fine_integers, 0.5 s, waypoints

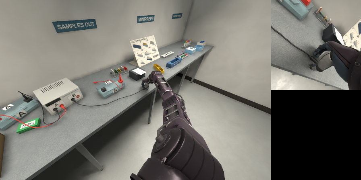R 454 -621 13, -1 -5 -100, 95 -30 0, 31, tips 13 17 105, 20 61 105, 5 61 105, -8 34 56, -18 33 50. Base. Head -50 40. Camera 104 -69 543, 49 -58 -65, -77 -64 0
45353,-62051,1257,25034,18401,-634,3095,1256,1742,10466,1961,6068,10535,522,6127,10508,-821,3379,5571,-1791,3280,5004,0,0,0,-8757,7046

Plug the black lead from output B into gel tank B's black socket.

45197,-61629,1077,25046,18412,-649,1944,1256,2357,10462,1956,5587,10536,522,5627,10508,-822,3387,5570,-1759,3288,4935,11,6,1,-8761,7046
